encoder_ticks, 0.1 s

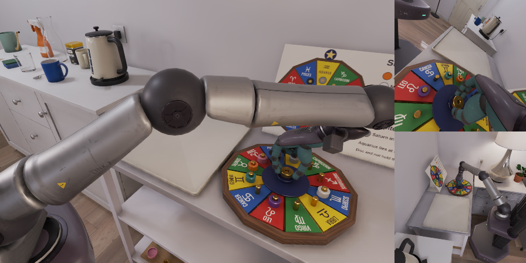R joints 33 62 -5 35 33 106 -127, 582 -255 60, 0 0 -100, -7 100 0, 27, tips 15 24 125, 24 65 126, 6 67 126, -10 40 66, -22 39 60. Torso joints 469. Base. Camera 133 -420 462, 56 62 -55, 73 -69 -3
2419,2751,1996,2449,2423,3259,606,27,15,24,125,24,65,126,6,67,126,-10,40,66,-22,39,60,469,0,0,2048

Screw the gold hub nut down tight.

2432,2678,1986,2587,2478,3118,718,11,16,35,123,23,64,125,6,64,125,-10,40,63,-21,39,57,469,0,0,2048
